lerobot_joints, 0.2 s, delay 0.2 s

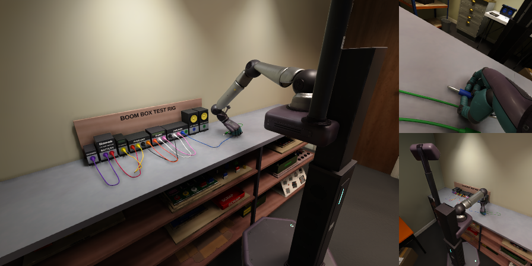R joints 11 82 27 66 131 -82 24, 518 -71 -4, 8 -33 -94, -97 -22 0, 3, tips 19 33 107, 18 60 108, 7 43 74, -10 40 66, -22 39 59. Torso joints 805. Base. Camera -317 828 515, 76 -53 -38, -58 -81 -3
{"j1.pos": 11.4, "j2.pos": 82.2, "j3.pos": 27.0, "j4.pos": 65.5, "j5.pos": 130.5, "j6.pos": -82.4, "j7.pos": 24.4, "grip.pos": 3, "thumb_x.pos": 18.6, "thumb_y.pos": 33.3, "thumb_z.pos": 106.6, "index_x.pos": 18.2, "index_y.pos": 59.8, "index_z.pos": 107.9, "middle_x.pos": 6.7, "middle_y.pos": 43.1, "middle_z.pos": 73.6, "ring_x.pos": -9.7, "ring_y.pos": 40.4, "ring_z.pos": 66.2, "little_x.pos": -21.7, "little_y.pos": 39.5, "little_z.pos": 59.1, "t1.pos": 805.3, "forward.pos": 0.0, "left.pos": 0.0, "turn_left.pos": 0.0}

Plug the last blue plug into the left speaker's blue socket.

{"j1.pos": 11.2, "j2.pos": 82.5, "j3.pos": 26.9, "j4.pos": 65.3, "j5.pos": 130.5, "j6.pos": -82.5, "j7.pos": 24.3, "grip.pos": 0, "thumb_x.pos": 18.5, "thumb_y.pos": 38.4, "thumb_z.pos": 103.4, "index_x.pos": 19.4, "index_y.pos": 53.3, "index_z.pos": 104.8, "middle_x.pos": 6.7, "middle_y.pos": 43.1, "middle_z.pos": 70.6, "ring_x.pos": -9.7, "ring_y.pos": 40.4, "ring_z.pos": 63.2, "little_x.pos": -20.7, "little_y.pos": 39.5, "little_z.pos": 57.1, "t1.pos": 805.1, "forward.pos": 0.0, "left.pos": 0.0, "turn_left.pos": 0.0}
